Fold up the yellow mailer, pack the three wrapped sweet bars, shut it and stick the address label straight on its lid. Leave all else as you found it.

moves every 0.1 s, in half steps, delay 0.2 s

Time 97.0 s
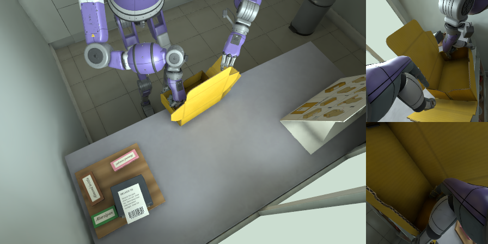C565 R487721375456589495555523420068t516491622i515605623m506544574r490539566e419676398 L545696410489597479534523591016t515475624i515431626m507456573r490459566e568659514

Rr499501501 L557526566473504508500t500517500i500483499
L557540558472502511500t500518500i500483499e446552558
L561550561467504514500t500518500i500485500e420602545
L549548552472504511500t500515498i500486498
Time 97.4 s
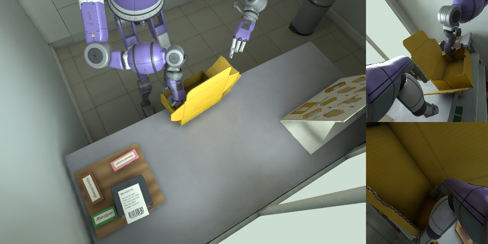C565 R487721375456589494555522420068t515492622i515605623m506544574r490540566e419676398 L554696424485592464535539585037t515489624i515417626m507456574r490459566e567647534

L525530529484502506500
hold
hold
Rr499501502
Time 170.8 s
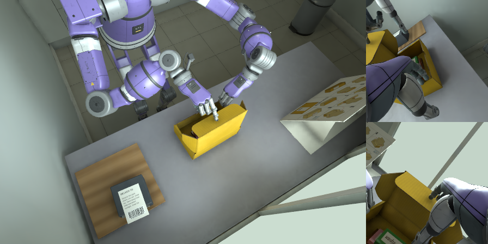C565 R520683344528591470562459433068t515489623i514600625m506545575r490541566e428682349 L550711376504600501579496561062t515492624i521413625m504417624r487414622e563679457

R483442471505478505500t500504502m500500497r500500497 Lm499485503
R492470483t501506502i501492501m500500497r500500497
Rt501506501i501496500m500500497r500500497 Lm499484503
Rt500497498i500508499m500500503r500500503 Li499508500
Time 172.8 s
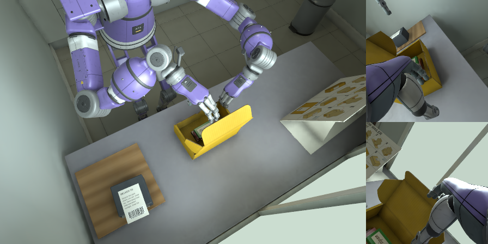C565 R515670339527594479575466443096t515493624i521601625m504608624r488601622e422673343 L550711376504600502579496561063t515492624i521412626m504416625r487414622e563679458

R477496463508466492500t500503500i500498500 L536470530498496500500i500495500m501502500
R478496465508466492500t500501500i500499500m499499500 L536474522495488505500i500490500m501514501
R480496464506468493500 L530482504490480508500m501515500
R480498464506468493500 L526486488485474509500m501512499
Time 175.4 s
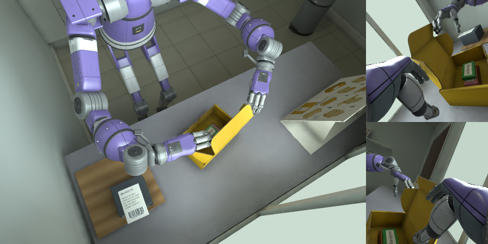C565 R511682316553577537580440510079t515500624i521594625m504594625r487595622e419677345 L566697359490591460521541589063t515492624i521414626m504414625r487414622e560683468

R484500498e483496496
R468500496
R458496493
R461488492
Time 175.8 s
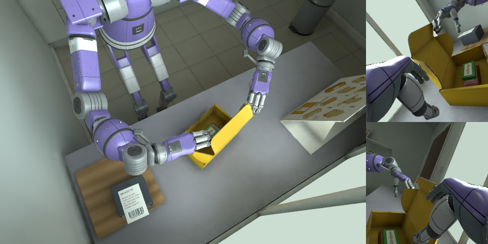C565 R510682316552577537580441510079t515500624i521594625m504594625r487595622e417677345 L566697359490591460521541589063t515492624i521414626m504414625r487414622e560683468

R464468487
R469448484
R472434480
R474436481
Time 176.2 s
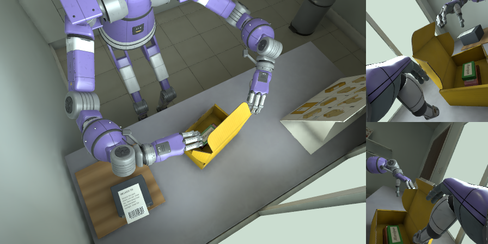C565 R502679315553577537580440510079t515500624i521594625m504594625r487595622e411676344 L566697359490591460521541589063t515492624i521414626m504414625r487414622e560683468

R483458487
hold
hold
R500500500
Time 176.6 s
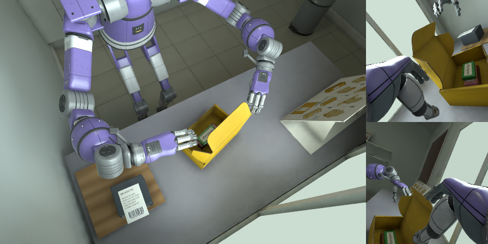C565 R496667311553577537580440510079t515500624i521594625m504594625r487595622e410670341 L566697359490591460521541589063t515492624i521414626m504414625r487414622e560683468

hold
R498500500 L499500498 B500500501
R494500499 L497500495 B500499503
R490500498500502500500 L494500490500502500500 B500499506
R485500496500504500500 L491500487500504500500 B500498509
R481502495500506500500 L489500485500506500500 B501498512
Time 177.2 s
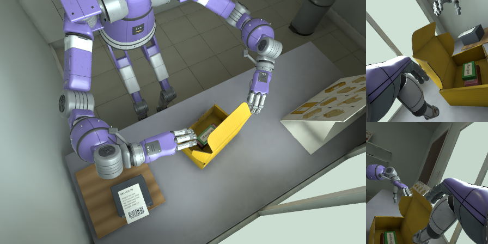C565 R496667311552577537580441510079t515500624i521594625m504594625r487595622e410670341 L566697359490591460521541589063t515492624i521414626m504414625r487414622e560683468

R477500494500506500500 L488500482500506500500 B501497514
R475500494502506500500 L485500478500506500500 B501496515
R471500493502506500500 L482502475500506500500 B501496517
R467500492500508500500 L480498472500508500500 B501496519
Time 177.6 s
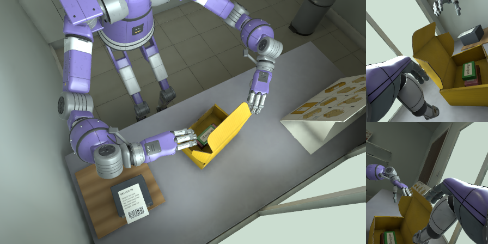C565 R496667311552577537580441510079t515500624i521594625m504594625r487595622e409671340 L566697359490591461521541589063t515492624i521414626m504414625r487414622e559684467

R465500493500508500500 L481500470500508500500 B501496521
R463500492500508500500 L481500468500508500500 B501495523
R461500492500510500500 L477500467500510500500 B501495523
R461500490500510500500e455502507 L477500467500510500500 B501494524
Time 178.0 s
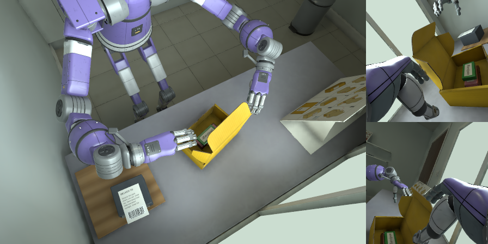C565 R496667311552577537580441510079t515500624i521594625m504594625r487595622e407673338 L565697359490591461521541589063t515492624i521414626m504414625r487414622e556685465

R461500490500510500500e455500507 L477500467500510500500 B501494524
R459500491500510500500e455500507 L478500465500510498500 B501495525
R459502491500510500500 L476500465500510500500 B501495525
R461502492500508500500 L477500467500508500500 B501495524
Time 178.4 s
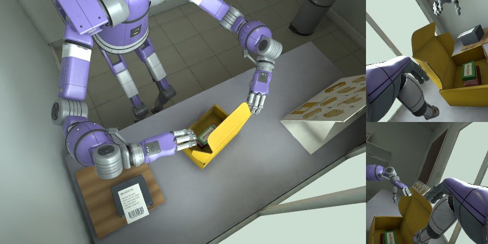C565 R496667311553577537580441509079t515500624i521594625m504594625r487595622e404673335 L565697359490591461521541589063t515492624i521414626m504414625r487414622e553686464

R463500491500508500500 L477500467500508500500 B501495523
R461500490500508500500 L477500467500510500500 B501495522
R465500491500508500500 L481500470500510500500 B501495522
R467500493500508500500 L482500473500508500500 B501495521
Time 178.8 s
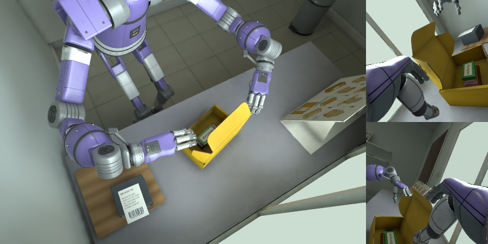C565 R496667311552577537580441510079t515500624i521594625m504594625r487595622e402674332 L565697359490592461521540589063t515492624i521414626m504414625r487414622e550686463

R470500494500508500500 L484500475498506500500 B501496519
R473500493500506500500 L483500477500506500500 B501497516
R479500495500506500500 L486500482500506500500 B500497514
R481500495 L490500483500506500500 B500497512
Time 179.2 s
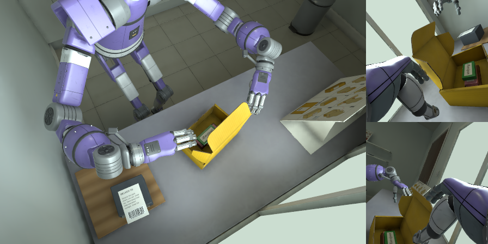C565 R496667311552577537580441510079t515500624i521594625m504594625r487595622e400674330 L565697359490591460521541589063t515492624i521414626m504414625r487414622e548686462

R484500498502504500500 L491500487 B500498510
R488500497 L494498490500502500500 B501498507
R494500499500502500500 L497500495 B500499505
hold
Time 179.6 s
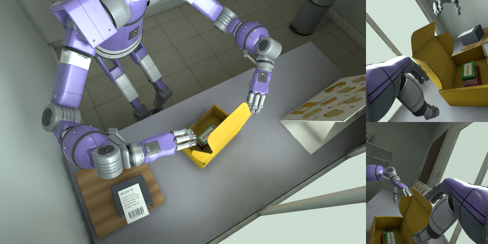C565 R496667311552577537580441510079t515500624i521594625m504594625r487595622e399673329 L565697359490591461521540589063t515492624i521414626m504414625r487414622e546686461

hold
hold
hold
hold
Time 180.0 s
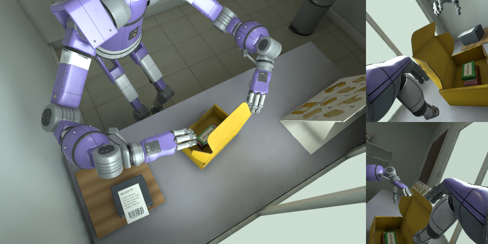C565 R496667311552577537580441510079t515500624i521594625m504594625r487595622e399673329 L565697360490591461521541589063t515492624i521414626m504414625r487414622e546686461

R500498500 L500496500
Re501508494 Le507510498
Re502516492 L500498500e511520499
Re502520490 L500504500e511524497
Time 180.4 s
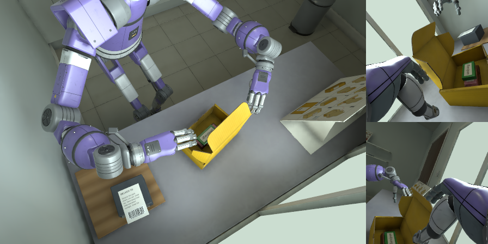C565 R496666311552577537580441510079t515500624i521594625m504594625r487595622e399673329 L565696359490591461521541589063t515492624i521414626m504414625r487414622e546685461

R500496500e502514492 Le509516496
R500500500e501510496 L500500500
hold
hold
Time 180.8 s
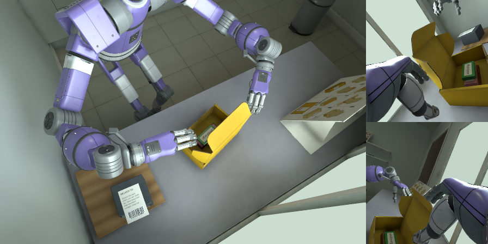C565 R496667311552577537580441510079t515500624i521594625m504594625r487595622e399677327 L565697359490591461521541589063t515492624i521414626m504414625r487414622e548690461

hold
hold
R533500492500490500500 L498500500500494500500
R567500482500480500500 L496500501500490500500
R588498479500476502500 L496502501500488500500
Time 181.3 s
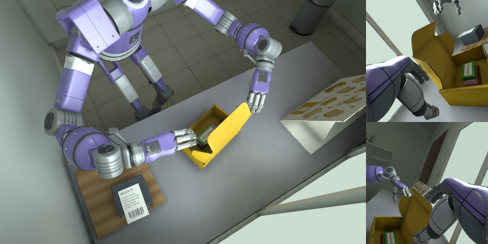C565 R496667311552577537580441510079t515500624i521594625m504594625r487595622e399677327 L565697359491591461520541589063t515492624i521414626m504414625r487414622e548690461

R584502480500476502500 L496502501500488500500
R570512483500482502500 L492498500500488500500
R552530482500488500500 L492498500500488500500
R533546484 L494500500500486500500
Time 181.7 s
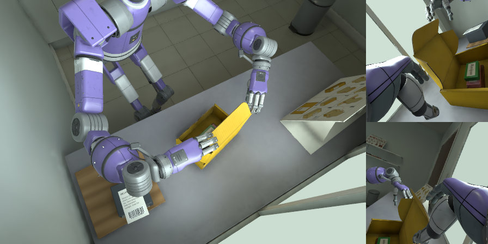C565 R513667307544577546577441524079t515500624i521594625m504594625r487595622e423674323 L565697360494591460513541591063t515492624i521414626m504414625r487414622e547691463

R520554487 L494500500500486500500
R510554492 L494498500500488500500
R505546497 L494498500500488500500
R502528499
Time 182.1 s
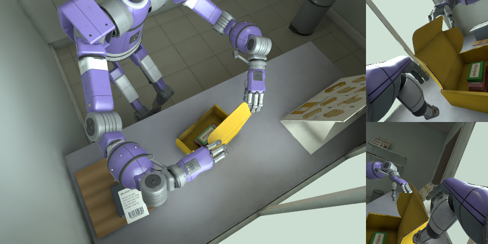C565 R519676304543577548576441526079t515500624i521594625m504594625r487595622e434673323 L563697360498591460504540591063t515492624i521414626m504414625r487414622e546693465

hold
L500500500
R500500500
R501500502 L498500500
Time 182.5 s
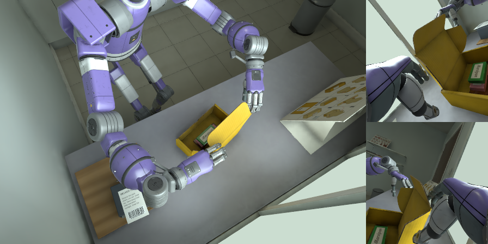C565 R520681304543577548576441526079t515500624i521594625m504594625r487595622e435675324 L563696360500591460500540591063t515492624i521414626m504414625r487414622e546694465

R509502513 L487500501
R518504527 L475500502
R518504534 L469500500
R516504533 L469500500
R509502529500498500500 L472500497
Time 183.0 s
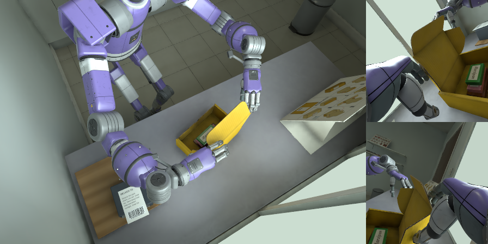C565 R522682307543577548576441526079t515499624i521594625m504594625r487595622e435676325 L560696360500591460500540591063t515492624i521415626m504414625r487414622e545694466

R503502528500496498500 L475500494
R492504525501492496500e485510500 L478504496
R484506523501490494500 L483508504
R479506519504490493500t500503501 L485510511
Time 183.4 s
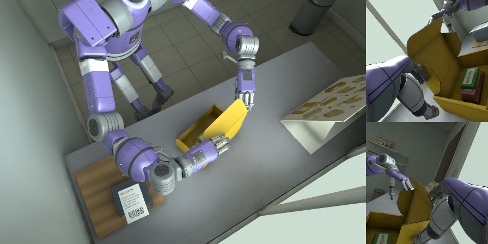C565 R524682313542577548576441528081t514498624i521594625m504594625r487595622e434680326 L554696359500591460500540591062t515492624i520416626m504414625r487414622e544696466

R480506520504488493500t501503501i501499500 L486512513i501497499
R480510520503486495500 L486514513
R480514520503486495500 L488516513
R481516518504486493500t501503500 L488516513i501498500
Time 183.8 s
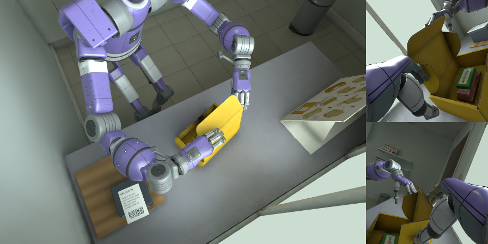C565 R520683317542574553570437533080t514499624i521594625m504594625r487595622e431682327 L551699361500591459500541591062t515492624i521415625m504414625r487414622e543698468

R483520516504486493500 L489516512
R483520516504486493500i500497501 L489516510
R484520514503488495500 L490516508
R489514510503492497500 L493512504
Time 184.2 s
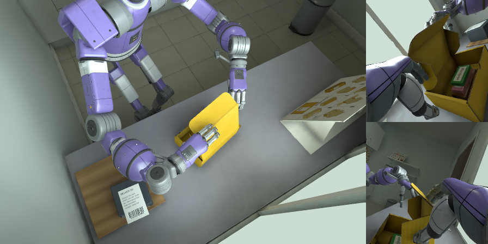C565 R516686321540570559564433538080t515500624i521596625m504594625r487595622e430685328 L548702364500591459500541591063t515492624i521414625m504414625r487414622e541699472

Ri500495501 Li500500501
Ri500494501 L500502500
Ri500493501 L500500500
Rt501501500
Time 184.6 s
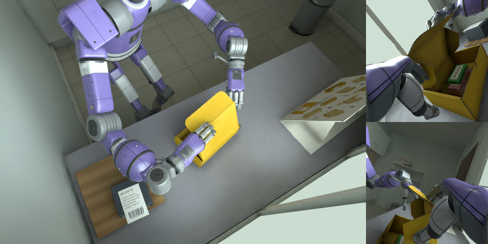C565 R514688323539568562560430539080t515500624i521597625m504594625r487595622e430686329 L547704365500591459500541591063t515492624i521414626m504414625r487414622e540700473

Ri499492501
hold
R500504500i499492501
R494508507500500500500t501501501i499492501 L497504503i500499499
